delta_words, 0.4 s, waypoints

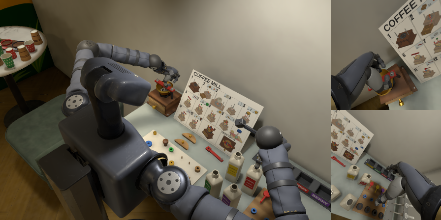R 344 799 590, 0 100 0, 70 0 71, 96, tips 15 -12 123, 21 106 124, 4 106 125, -13 107 122, -28 104 102. L 23 958 1185, 1 100 1, -71 1 -70, 13, tips 17 -27 106, 17 -67 108, 6 -44 74, -10 -40 66, -21 -39 59. Base. Camera 1939, -1 70 72, 100 1 0

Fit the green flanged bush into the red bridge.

R right 0 L right 0 tipaway 0 open 38t502525518i502470518m498477541r500501500l499500499 B500500500
